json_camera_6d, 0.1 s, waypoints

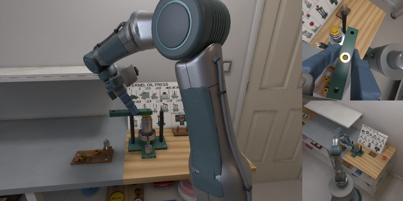R -69 47 664, 47 76 44, 35 30 -89, 33. Base. Camera 515, -1 -94 -35
{"arm": {"position": [-0.069, 0.047, 0.664], "rotation": [0.811, -0.572, 0.124, 0.346, 0.297, -0.890], "gripper": 0.033}, "base": [0.000, 0.000, 0.000]}

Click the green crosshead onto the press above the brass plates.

{"arm": {"position": [-0.022, 0.001, 0.704], "rotation": [0.816, -0.574, -0.069, 0.156, 0.333, -0.930], "gripper": 0.020}, "base": [0.000, 0.001, 0.000]}
